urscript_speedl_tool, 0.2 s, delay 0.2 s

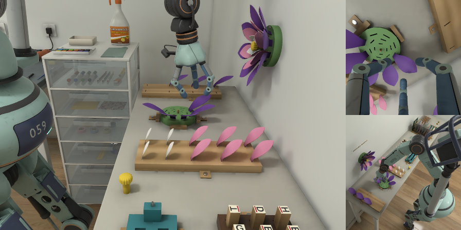R 76 277 743, 21 98 5, 90 -21 39, 60, tips 0 -38 146, 33 19 147, -32 19 147. Base. Camera 365, 1 44 90, 100 -3 0

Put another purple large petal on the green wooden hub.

speedl(in_tool([0.239, 0.025, -0.012, 0.03, -0.04, 0.44]), a=5)
rq_move(149)
set_thumb([0.000, 0.000, 0.000])
set_index([0.000, 0.000, 0.000])
set_middle([0.000, 0.000, 0.000])
set_base([0.000, 0.000, 0.00])
